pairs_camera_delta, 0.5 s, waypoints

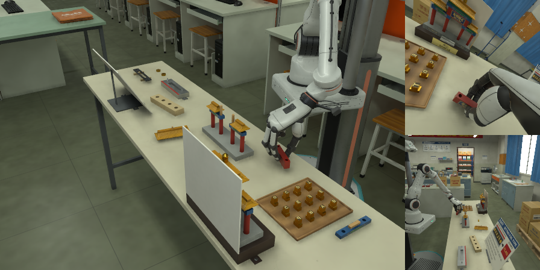R 276 64 1303, -1 86 52, -98 9 -15, 15, tips 22 46 176, 34 83 178, 9 83 177, -14 58 84, -30 58 76. Base. Camera 781, -2 -86 -52

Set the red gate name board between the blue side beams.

position x=+0 y=-10 z=-7 grip=-15 thumb thumb_x=+1 thumb_y=+13 thumb_z=-4 index index_x=-1 index_y=-7 index_z=-2 middle middle_x=+0 middle_y=-7 middle_z=-3 ring ring_x=-1 ring_y=+3 ring_z=-5 little little_x=+0 little_y=+1 little_z=-2 | base forward=+0 left=+0 turn_left=+0.0
